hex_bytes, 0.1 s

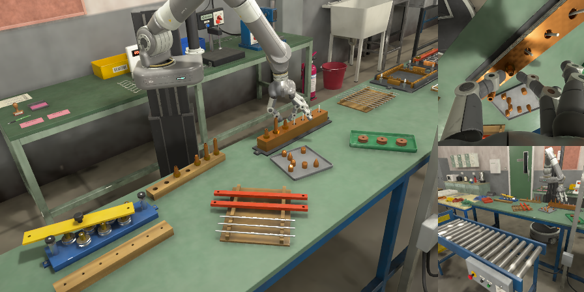R 227 688 1402, 10 100 0, 99 -10 -9, 20, tips 0 -23 175, 30 103 172, 0 21 178, -30 103 173. Base. Camera 801, -4 50 87, 100 9 0

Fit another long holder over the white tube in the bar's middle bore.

7C87AD74E800800800D918008008008008417D380080080080083C7D6800800800
